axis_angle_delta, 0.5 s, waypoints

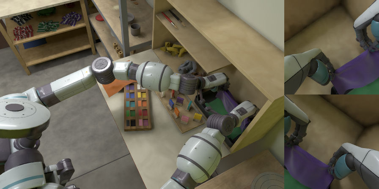R 1121 -294 171, 57 2 -82, 82 3 57, 0, tips 24 52 151, 31 71 154, 7 68 153. L 1120 -108 169, 57 -1 -82, -82 3 -57, 0, tips 22 -52 151, 30 -71 155, 6 -66 152. Base. Camera 418 -595 1088, 26 55 -80, 90 -43 0

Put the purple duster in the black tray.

right position: 4.4 -0.1 -2.2; rotation: 0.03 -0.99 -0.11 3.8; thumb: 0.1 2.0 -0.9; index: -0.2 -1.7 -0.7; middle: 0.0 -0.6 -0.3
left position: 4.4 0.2 -2.2; rotation: -0.09 -1.00 -0.03 3.4; thumb: 0.3 -2.0 -0.9; index: -0.1 1.9 -0.8; middle: 0.0 0.3 -0.2
base: 0.0 0.0 0.0
